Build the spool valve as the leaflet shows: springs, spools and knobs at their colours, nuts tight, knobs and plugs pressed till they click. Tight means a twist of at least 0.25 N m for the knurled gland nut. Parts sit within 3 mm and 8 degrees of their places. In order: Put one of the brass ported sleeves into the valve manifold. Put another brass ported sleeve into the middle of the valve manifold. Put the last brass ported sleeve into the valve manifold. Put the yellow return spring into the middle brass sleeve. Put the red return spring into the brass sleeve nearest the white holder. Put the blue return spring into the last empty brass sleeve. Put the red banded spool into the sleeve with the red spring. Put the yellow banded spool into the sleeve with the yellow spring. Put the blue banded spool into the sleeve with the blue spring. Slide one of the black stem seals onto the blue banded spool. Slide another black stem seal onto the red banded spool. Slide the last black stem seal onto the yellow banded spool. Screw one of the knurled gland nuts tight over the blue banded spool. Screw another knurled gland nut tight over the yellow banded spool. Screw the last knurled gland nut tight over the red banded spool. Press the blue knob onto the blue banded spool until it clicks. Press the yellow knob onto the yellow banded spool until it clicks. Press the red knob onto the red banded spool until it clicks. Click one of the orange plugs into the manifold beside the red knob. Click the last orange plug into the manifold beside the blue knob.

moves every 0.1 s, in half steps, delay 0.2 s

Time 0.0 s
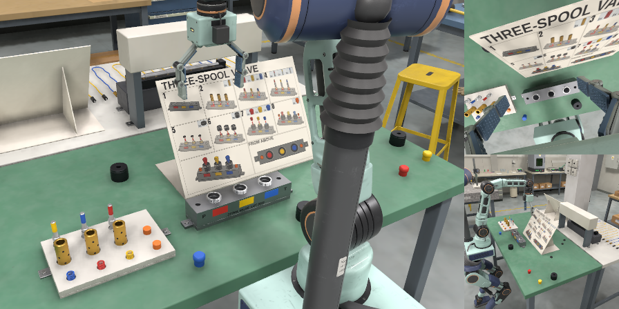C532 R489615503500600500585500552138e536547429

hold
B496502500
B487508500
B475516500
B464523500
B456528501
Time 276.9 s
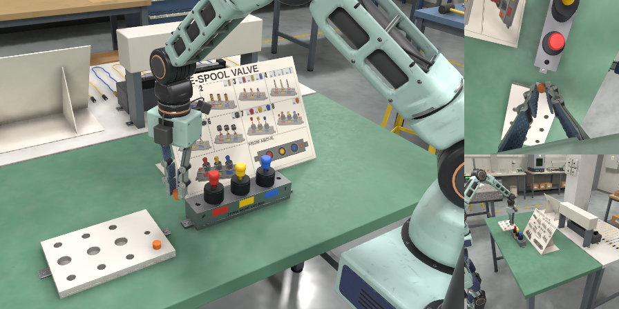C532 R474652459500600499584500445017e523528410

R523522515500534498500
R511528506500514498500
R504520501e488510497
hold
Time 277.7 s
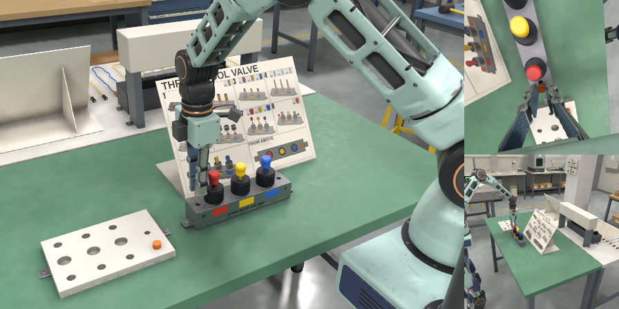C532 R483655465500600500552500414017e522529410

R498528502
R500524500
R500522500
R500520500
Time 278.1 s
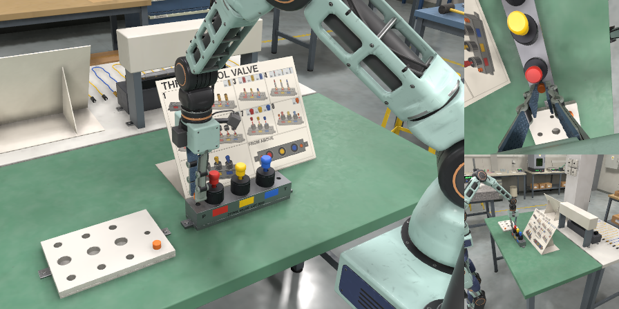C532 R483659465500600500552500414017e520531410

R500520500
R500524500
R500524500
hold
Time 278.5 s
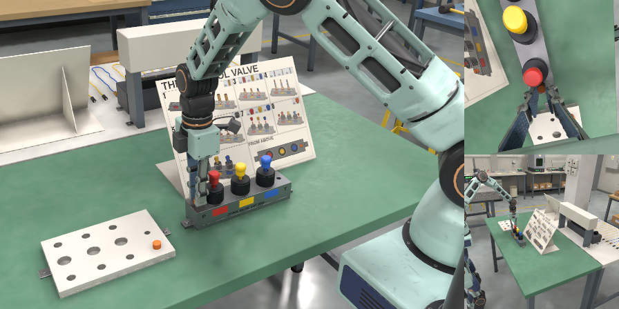C532 R483662465500600501552501415017e519532411

hold
R500510500
R500504500
R500500500
R500494500
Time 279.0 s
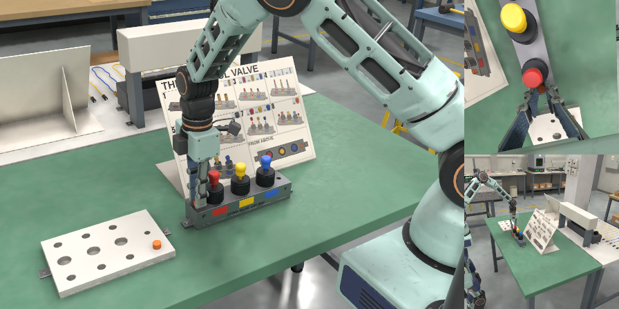C532 R483663465500600501552501415017e519533412

hold
hold
hold
R500496500500500500511
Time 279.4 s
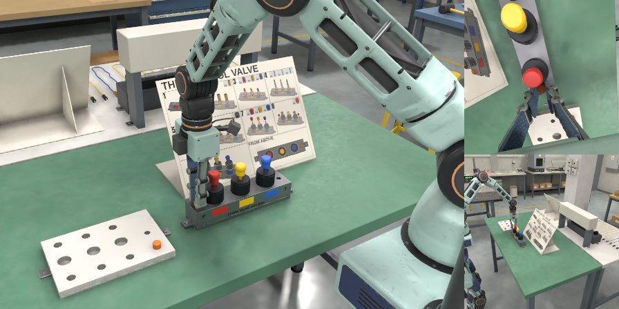C532 R483663465500600500552500415017e519532411

hold
R500498500
hold
hold
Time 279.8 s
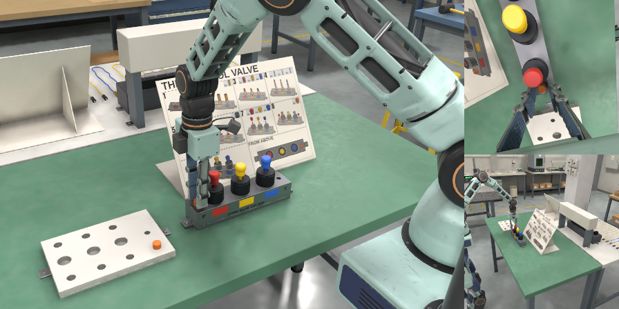C532 R483662465500600501552501414028e519532411

hold
R498486498500498500500
R495472493500492500500
R486468479500474500500
R475478464500452500500
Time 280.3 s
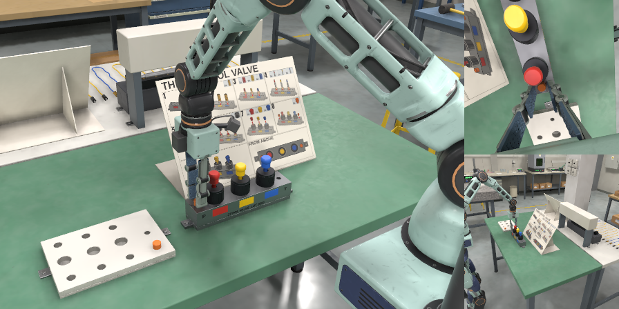C532 R482660465500600501553501415028e520532411

R463494447500430500500
R455510435500414498506
R450516430500408498500
R452516432500408500500
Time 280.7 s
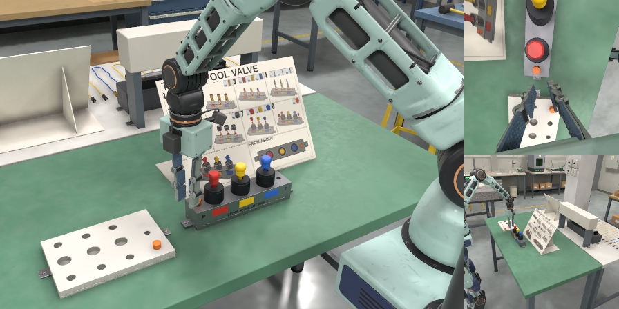C532 R476657456500600500583501444028e522528408

R455518437500414500500
R461522446500424500500
R472526461498446500500
R484524478498472500500
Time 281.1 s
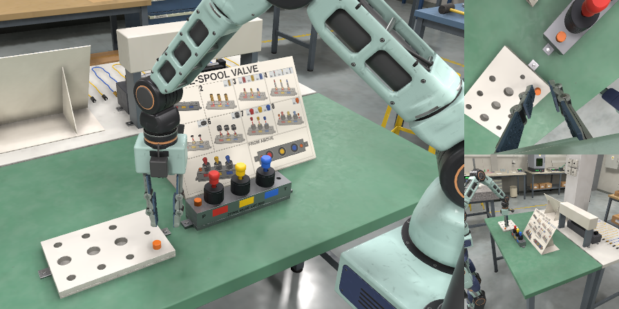C532 R466661442500600501600500508034e520529406

R494514490500488502500
hold
R500500500
hold
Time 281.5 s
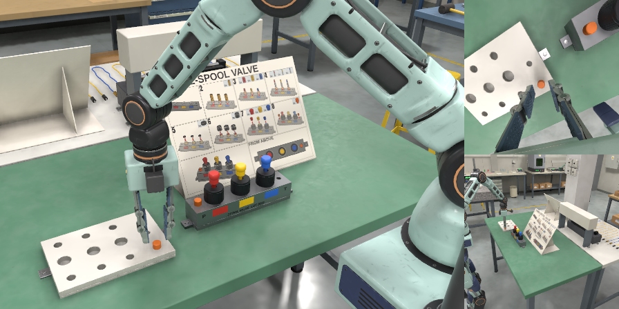C532 R463665437500600500596500528034e517532407

R500502500
R500512502
R498522502
R498524502
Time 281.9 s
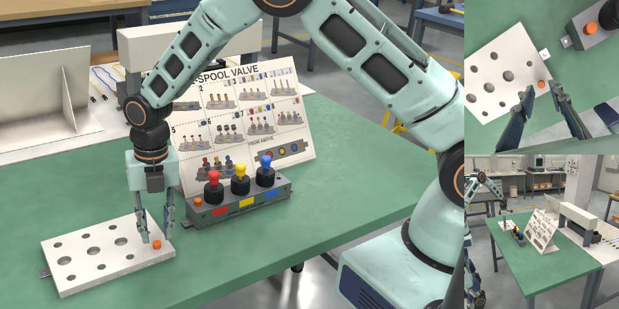C532 R463665437500600500596500528034e518532407

R500522500
R500514500
R500508500
hold
